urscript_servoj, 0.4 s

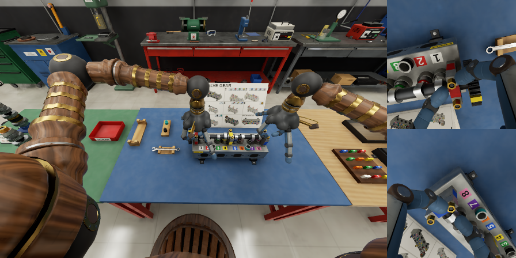R joints 62 86 -82 121 90 -98 -49, 581 -292 178, 0 0 -100, -30 95 0, 21, tips 0 -20 163, 145 0 158, 0 20 163, -146 0 158. L joints 38 99 -92 125 96 -83 39, 522 71 164, 0 0 -100, -67 74 0, 21, tips 0 20 163, 146 0 158, 0 -20 163, -146 0 158. Torso joints 268. Base. Head 10 48. Camera 114 13 691, 65 12 -75, 18 -98 0
servoj([1.0856, 1.5059, -1.4386, 2.1041, 1.5778, -1.7129, -0.8593]) # right
rq_move(228) # right
set_thumb([0.000, -0.020, 0.163]) # right
set_index([0.145, 0.000, 0.158]) # right
set_middle([0.000, 0.020, 0.163]) # right
set_ring([-0.146, 0.000, 0.158]) # right
servoj([0.6583, 1.7351, -1.6134, 2.1903, 1.6760, -1.4432, 0.6828]) # left
rq_move(228) # left
set_thumb([0.000, 0.020, 0.163]) # left
set_index([0.146, 0.000, 0.158]) # left
set_middle([0.000, -0.020, 0.163]) # left
set_ring([-0.146, 0.000, 0.158]) # left
set_torso([0.268])
set_base([0.000, 0.000, 0.0000])
set_head([0.1762, 0.8409])

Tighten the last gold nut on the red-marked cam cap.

servoj([1.0856, 1.4946, -1.4514, 2.1025, 1.5618, -1.7076, -0.8601]) # right
set_middle([0.001, 0.020, 0.163]) # right
set_ring([-0.145, 0.000, 0.158]) # right
set_thumb([0.000, 0.021, 0.163]) # left
set_middle([0.000, -0.021, 0.163]) # left
set_base([0.000, 0.000, -0.0005])
